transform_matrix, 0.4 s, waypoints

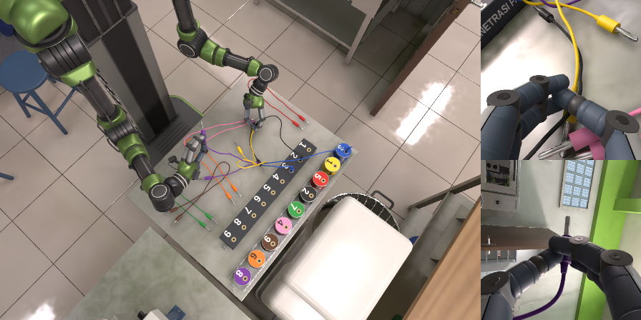R 469 -99 310, -21 88 42, -21 -46 86, 0, tips 0 -7 143, 12 -2 143, -12 14 148. L 505 158 24, 59 -56 -58, -80 -50 -33, 0, tips 0 0 142, 12 -1 145, -12 -1 145. Base. Camera 855 -362 1369, -21 26 -94, 76 65 1
right matrix: -0.955 -0.212 -0.206 0.469 -0.088 -0.464 0.881 -0.099 -0.282 0.860 0.425 0.310; gripper: 0.000; thumb: 0.000 -0.007 0.143; index: 0.012 -0.002 0.143; middle: -0.012 0.014 0.148
left matrix: 0.103 -0.797 0.595 0.505 -0.659 -0.502 -0.559 0.158 0.745 -0.334 -0.578 0.024; gripper: 0.000; thumb: 0.000 0.000 0.142; index: 0.012 -0.001 0.145; middle: -0.012 -0.001 0.145
base: 0.000 0.000 0.000

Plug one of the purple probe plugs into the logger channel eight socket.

right matrix: -0.973 0.122 -0.197 0.483 -0.227 -0.664 0.712 -0.021 -0.044 0.737 0.674 0.371; thumb: 0.000 0.011 0.133; index: 0.012 -0.011 0.138; middle: -0.012 -0.010 0.137
left matrix: 0.103 -0.797 0.594 0.504 -0.659 -0.503 -0.560 0.158 0.745 -0.334 -0.577 0.024; thumb: 0.000 -0.016 0.132; index: 0.012 0.014 0.136; middle: -0.012 0.015 0.136
